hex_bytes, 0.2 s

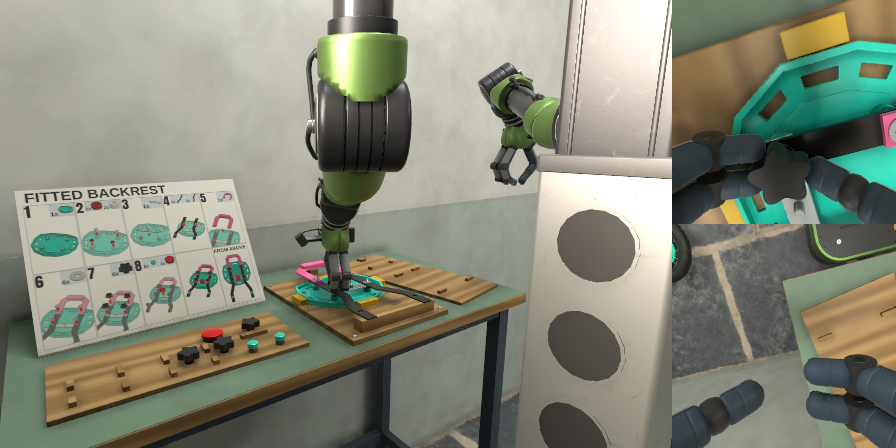R 429 104 1022, 0 100 0, -90 0 -44, 23, tips 0 -20 129, 12 20 131, -12 20 131. L -3 314 881, 0 100 0, -23 0 97, 22, tips 0 20 129, 12 -19 130, -12 -19 131. Base. Camera 355, 0 19 98, 100 0 0

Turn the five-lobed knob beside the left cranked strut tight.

800800800800800800D0F8008008008008008008008008008058018047F880746DB3C8008528098007AD80880079F809800800800
